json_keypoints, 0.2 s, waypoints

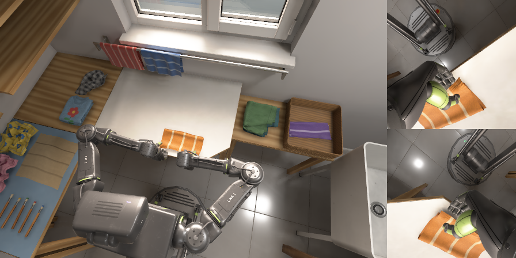R 393 -104 842, 75 0 -66, -66 1 -75, 31, tips 15 24 124, 21 70 125, 4 69 125, -12 69 122, -28 72 109. L 400 98 842, 75 -1 -66, 66 0 75, 30, tips 15 -24 124, 21 -70 125, 4 -69 125, -13 -70 122, -28 -72 109. Base. Camera 142 -238 1887, 36 16 -92, 25 -97 -7
{"right": {"points": [303.1, -103.7, 921.0, 409.9, -104.3, 860.7, 376.5, -103.9, 822.7], "thumb": [15.3, 23.9, 124.4], "index": [20.9, 69.7, 125.2], "middle": [4.1, 69.4, 125.5], "ring": [-12.3, 69.5, 121.9], "little": [-27.7, 71.8, 109.1]}, "left": {"points": [309.8, 98.9, 921.6, 416.4, 98.1, 860.9, 382.9, 98.0, 823.2], "thumb": [15.3, -23.9, 123.9], "index": [21.1, -69.6, 125.1], "middle": [4.2, -69.1, 125.0], "ring": [-12.7, -69.9, 121.8], "little": [-27.6, -72.0, 109.5]}, "base": [0.0, 0.0, 0.000]}

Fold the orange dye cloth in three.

{"right": {"points": [292.7, -103.2, 918.6, 400.6, -103.7, 860.3, 367.7, -103.2, 821.6], "thumb": [15.2, 23.7, 124.4], "index": [20.8, 69.9, 125.0], "middle": [4.1, 69.3, 125.5], "ring": [-12.3, 69.7, 122.0], "little": [-27.4, 71.9, 109.1]}, "left": {"points": [297.8, 98.0, 919.3, 405.4, 97.6, 860.4, 372.6, 97.6, 822.1], "thumb": [15.4, -23.6, 123.9], "index": [21.1, -69.8, 125.1], "middle": [4.2, -69.1, 125.1], "ring": [-12.6, -70.0, 121.9], "little": [-27.4, -72.0, 109.7]}, "base": [0.1, -0.1, 0.000]}
